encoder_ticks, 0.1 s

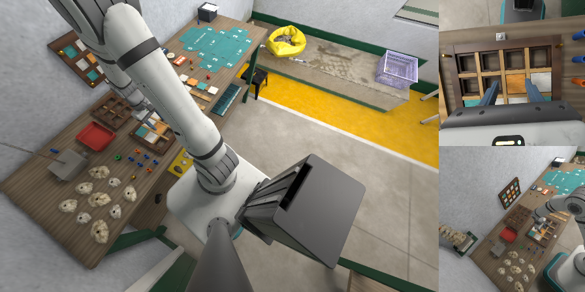R joints 0 27 122 -6 44 -5, 450 -16 874, -22 -8 -97, -18 98 -4, 56. Torso joints 477. Base. Camera -39 105 1485, 26 -32 -91, -77 -63 0
2047,2353,3434,1976,2549,1992,56,477,0,0,2048

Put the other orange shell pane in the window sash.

2124,2340,3410,1972,2560,1922,56,477,0,0,2048
